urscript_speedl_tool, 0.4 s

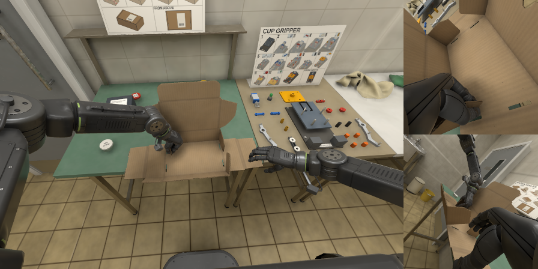R 201 524 293, -46 87 20, -80 -50 34, 62, tips 12 2 105, 17 77 106, 3 76 106, -10 77 102, -23 78 91. L -126 571 384, -33 94 -7, -86 -33 -40, 0, tips 13 -30 104, 17 -41 105, 4 -42 104, -10 -41 102, -22 -39 92. Base. Camera 1437, 0 77 64, 100 0 0

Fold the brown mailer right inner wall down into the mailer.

speedl(in_tool([0.040, -0.105, 0.054, -0.27, -0.26, 0.36]), a=5) # right
rq_move(59) # right
set_thumb([0.000, 0.000, 0.000]) # right
set_index([0.000, 0.000, 0.000]) # right
set_middle([0.000, 0.000, 0.000]) # right
set_ring([0.000, 0.000, 0.000]) # right
set_little([0.000, 0.000, 0.000]) # right
speedl(in_tool([0.000, 0.000, 0.000, 0.00, 0.00, 0.00]), a=5) # left
rq_move(255) # left
set_thumb([0.000, 0.000, 0.000]) # left
set_index([0.000, 0.000, 0.000]) # left
set_middle([0.000, 0.000, 0.000]) # left
set_ring([0.000, 0.000, 0.000]) # left
set_little([0.000, 0.000, 0.000]) # left
set_base([0.000, 0.000, 0.000])
